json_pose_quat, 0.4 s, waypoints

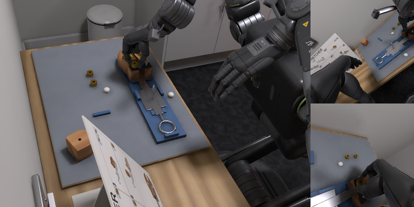R 479 -171 90, 1 2 -100, 75 -67 -1, 6, tips 15 32 124, 16 62 125, 7 45 63, -10 43 56, -22 41 51. L 310 106 208, 0 0 -100, -100 0 0, 96, tips 15 12 123, 21 -106 124, 4 -106 125, -13 -107 122, -28 -104 102. Camera 715 605 718, -27 -66 -70, -95 30 9
{"right": {"position": [0.479, -0.171, 0.090], "rotation": [0.008, -0.912, -0.409, -0.010], "gripper": 0.006, "thumb": [0.015, 0.032, 0.124], "index": [0.016, 0.062, 0.125], "middle": [0.007, 0.045, 0.063], "ring": [-0.010, 0.043, 0.056], "little": [-0.022, 0.041, 0.051]}, "left": {"position": [0.310, 0.106, 0.208], "rotation": [0.000, 0.708, -0.706, 0.000], "gripper": 0.096, "thumb": [0.015, 0.012, 0.123], "index": [0.021, -0.106, 0.124], "middle": [0.004, -0.106, 0.125], "ring": [-0.013, -0.107, 0.122], "little": [-0.028, -0.104, 0.102]}}

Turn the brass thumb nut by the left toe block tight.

{"right": {"position": [0.480, -0.170, 0.093], "rotation": [0.004, -0.899, -0.437, -0.003], "gripper": 0.007, "thumb": [0.015, 0.031, 0.124], "index": [0.016, 0.063, 0.125], "little": [-0.021, 0.041, 0.051]}}
